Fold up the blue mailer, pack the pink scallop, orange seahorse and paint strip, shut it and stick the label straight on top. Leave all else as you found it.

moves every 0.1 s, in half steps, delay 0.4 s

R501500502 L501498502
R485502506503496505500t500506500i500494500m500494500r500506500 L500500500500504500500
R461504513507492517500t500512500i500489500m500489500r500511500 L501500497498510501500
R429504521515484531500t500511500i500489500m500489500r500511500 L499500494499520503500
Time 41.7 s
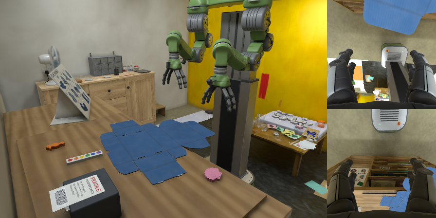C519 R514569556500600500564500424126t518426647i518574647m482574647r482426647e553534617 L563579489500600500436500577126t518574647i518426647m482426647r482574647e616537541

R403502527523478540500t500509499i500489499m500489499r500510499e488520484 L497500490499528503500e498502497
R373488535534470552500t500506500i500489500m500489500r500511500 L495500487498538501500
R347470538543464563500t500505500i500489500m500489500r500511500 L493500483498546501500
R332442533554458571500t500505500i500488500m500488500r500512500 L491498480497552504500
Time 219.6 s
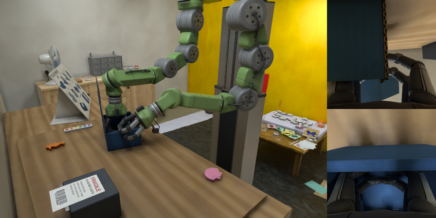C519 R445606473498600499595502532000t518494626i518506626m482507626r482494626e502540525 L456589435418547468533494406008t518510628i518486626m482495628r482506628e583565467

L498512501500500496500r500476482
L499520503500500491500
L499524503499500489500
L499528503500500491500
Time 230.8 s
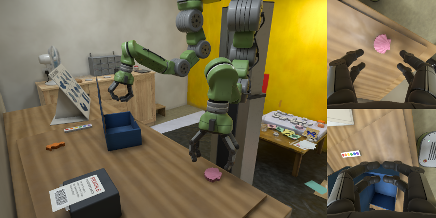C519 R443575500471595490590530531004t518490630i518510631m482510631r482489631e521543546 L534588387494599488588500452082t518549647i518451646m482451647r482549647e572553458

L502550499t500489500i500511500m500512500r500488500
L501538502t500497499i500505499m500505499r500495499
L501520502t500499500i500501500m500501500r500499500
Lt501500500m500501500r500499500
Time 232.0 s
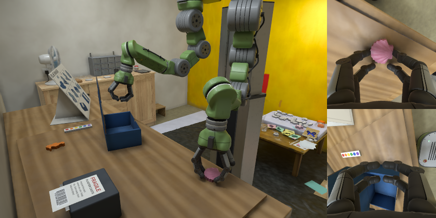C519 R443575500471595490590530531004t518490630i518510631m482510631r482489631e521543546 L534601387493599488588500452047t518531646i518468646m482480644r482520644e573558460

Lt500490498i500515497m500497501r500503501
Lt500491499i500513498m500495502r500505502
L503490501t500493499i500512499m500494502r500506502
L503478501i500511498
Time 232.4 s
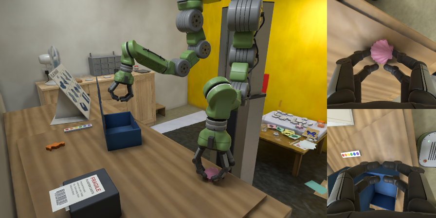C519 R443575500471595490590530531004t518490630i518510631m482510631r482489631e521543546 L534601387493599488587500452046t518531646i518469646m482487642r482512642e573558460

L501468502t500494499i500509499m500495501r500505501
L501464502t500495499i500507499m500495501r500505501
L501474502
Li500509498m500499500r500501500
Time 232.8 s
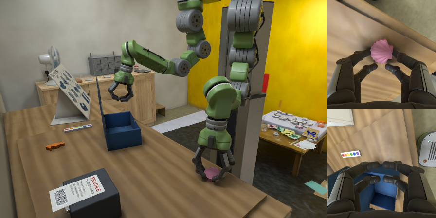C519 R443575500471595490590530531004t518490630i518510631m482510631r482489631e521543546 L534600387494599488588500452047t518531647i518468647m482482645r482518644e573558460

Lt500493498i500512497m500503499r500498499
L501498502t500490498i500515497m500506498r500494498
Lt500488497i500517496m500508498r500492498
L497486506t500486496i500519495m500508497r500491497
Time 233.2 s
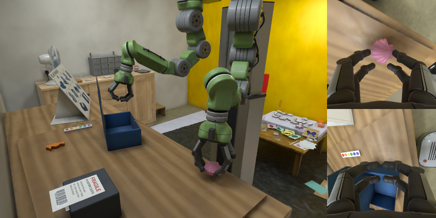C519 R443575500471595490590530531004t518490630i518510631m482510631r482489631e521543546 L534594387494599488588500452047t518531647i518468647m482477646r482523646e573556459

L488474511500502500500t500487497i500517496m500505499r500495499
L461464529500508500500t500490498i501514497m500499501r500501501
L431464548500516500500t500495499i501508499m500491503r500509503
L413466561500520500500i501507499m500490503r500510503e485488497
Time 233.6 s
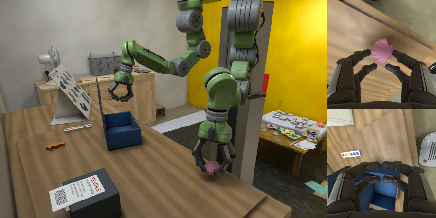C519 R443575500471595490590530531004t518490630i518510631m482510631r482489631e521543546 L534594387494599488588500452046t518531647i518469647m482483644r482517644e573556459

L407466564500520500500t500495499e478488494
L406466562500518500500i501509498m500498500r500502500e471488489
Re500500500 L406468562501520502500t500492499i501512498m500503499r500497499e466480489
L407468564501520502500t500489497i501516496m500508497r500492497
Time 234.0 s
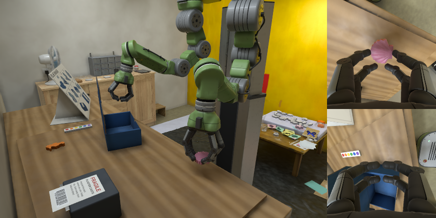C519 R443575500471595490590530531004t518490630i518510631m482510631r482489631e521543546 L524587394493599488584499445047t518531647i518468647m482482645r482518645e572553459

L406466565501520502500t500487497i501519495m500510497r500490497
L407466564501520502500t500488497i501518495m500506498r500494498
L407468564501520502500t500490498i501516496m500501500r500499500
L407468564501520502500t500491498i501513497m500496501r500504501
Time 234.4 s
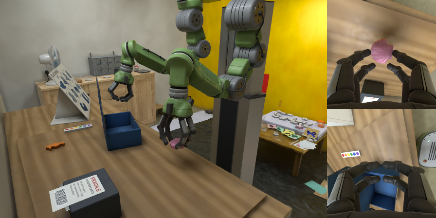C519 R443575500471595490590530531004t518490630i518510631m482510631r482489631e521543546 L505581406492599489576499434047t518531647i518469647m482479645r482521645e566550457

L407468564501520502500t500493499i501511498m500494502r500506502
L408470565501520502500t500494499i501509498m500494502r500506502
L410478569501520502500i501509498
L414490576501520502500t500492498i501511498m500499500r500501500
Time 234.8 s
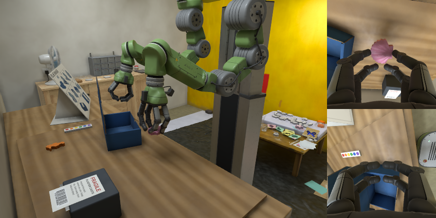C519 R443575500471595490590530531004t518490630i518510631m482510631r482489631e521543546 L486575420491599490566499425046t518531647i518469647m482485643r482514643e557545456

L419502580501520502500t500491498i501513497m500502499r500498499
L425514586501520502500t500490498i501514497m500503499r500497499
L428522589501520502500i501514497m500503499r500497499
Re497502499 L430526588501520502500i501514497e454488528
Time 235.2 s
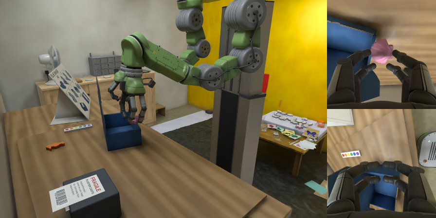C519 R443575500471595490590530531004t518490630i518510631m482510631r482489631e521543546 L467570434489599492555499416047t518531647i518469647m482479645r482520645e543539457

L434528586501518502500i501513497m500501500r500499500
L447524569501516502500t500491498i501512497m500499500r500501500
L465516547501512502500t500492499i501512498m500498501r500502501
L482508524i501511498r500503501
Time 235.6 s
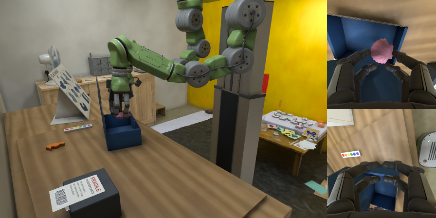C519 R443575500471595490590530531004t518490630i518510631m482510631r482489631e521543546 L451573451489599494542499409046t518531647i518469647m482482644r482518644e532537461

Li501511498m500498501
Lt500494499i501509499m500497501r500503501
Lt500495499i501507499m500496501r500504501
L503498498501500502500i501507499
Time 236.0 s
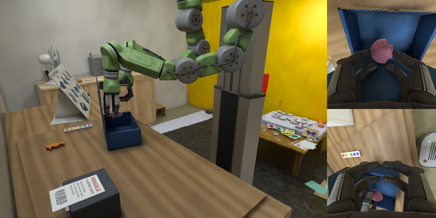C519 R443575500471595490590530531004t518490630i518510631m482510631r482489631e521543546 L441578465489599495533499406046t518531647i518469647m482481644r482518644e524534466

Li501508498
L503504501i501508498
L503516501
L503530501t500494498i501510498m500501499r500499499
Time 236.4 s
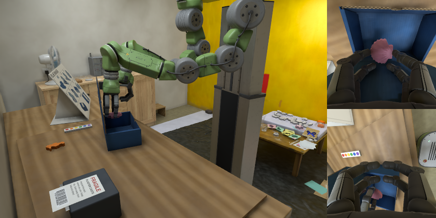C519 R443575500471595490590530531004t518490630i518510631m482510631r482489631e521543546 L440578465488599495533500406047t518531647i518468647m482478645r482522645e523534467

L503548501t500492498i501511498m500503499r500497499
L503558501t500491498i501513498m500504499r500495499
L503564501t500488497i501517496m500508498r500492498
L503560501i501518496r500492498
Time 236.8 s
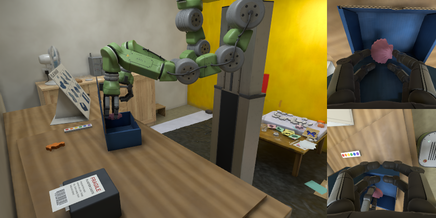C519 R443575500471595490590530531004t518490630i518510631m482510631r482489631e521543546 L440580465487599496533500406047t518531647i518468647m482477646r482523646e524534467

L504548500t500489497i501516496m500504499r500496499
L504536500t500491498i501513497m500498500r500502500
L503524501t500494499i501510498m500494502r500507502
L503516501t500496499i501507498m500492502r500509502
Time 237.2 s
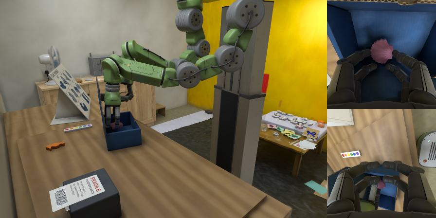C519 R443575500471595490590530531004t518490630i518510631m482510631r482489631e521543546 L440592465488599496533500406046t518531647i518469647m482483644r482517644e525539467

Li501507499
L503502501t500495499i501507499
Lt500492499i501511499m500501500r500498500
Lt500489498i501516497m500507498r500492498
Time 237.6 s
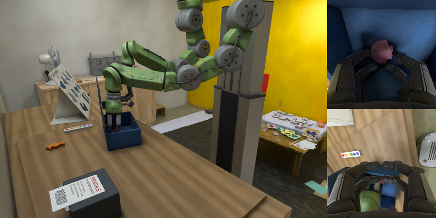C519 R443575500471595490590530531004t518490630i518510631m482510631r482489631e521543546 L440599465487599496533500406046t518531647i518469647m482482644r482518644e526541467

L502500499t500493499i501510498m500505499r500495499
L502498499t500499500i500502500m500499500r500502500
L503496501t500501500i500499500m500495501r500506501
L503496501t500502500i500498500m500494501r500507501
Lt500503500i500498500m500495501r500505501
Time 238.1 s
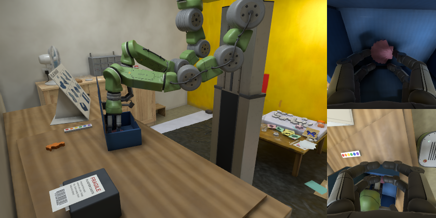C519 R443575500471595490590530531004t518490630i518510631m482510631r482489631e521543546 L440600465487599496533500406046t518531647i518469647m482479645r482520645e526541467

Lt500503500i500497500m500495501r500505501
L502492499t500506500i500494500m500488501r500512501
L502480499t500504500i500496500m500488501r500512501
L502464499t500502500m500490501
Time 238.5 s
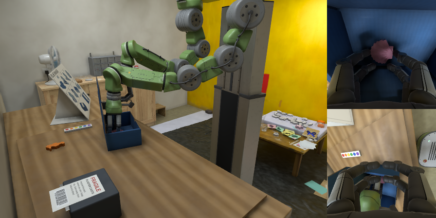C519 R443575500471595490590530531004t518490630i518510631m482510631r482489631e521543546 L440600465487599496533500406050t518533647i518467647m482478645r482523645e526541467

L504448500
L503432501m500497500r500502500
L503422501
L502426499r500501500
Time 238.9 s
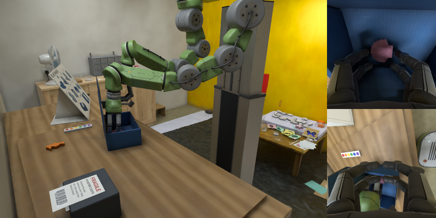C519 R443575500471595490590530531004t518490630i518510631m482510631r482489631e521543546 L440598465487599496533500406059t518538647i518463647m482468646r482533646e526541467

L502442499
L502462499
hold
L503494501
